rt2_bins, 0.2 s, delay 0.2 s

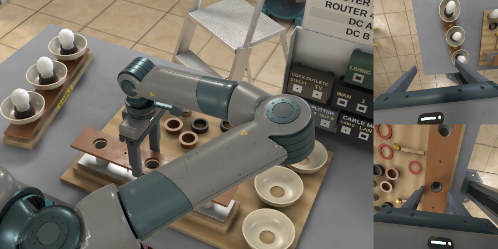R 454 -179 975, 0 0 -100, -100 3 0, 75. L 564 410 1205, 0 0 -100, 0 -100 0, 128. Base. Camera -264 -633 1917, 65 31 -70, 43 -90 -1

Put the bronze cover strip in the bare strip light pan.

0 128 128 126 128 128 128 135 128 128 128 128 128 128 0 128 128 128
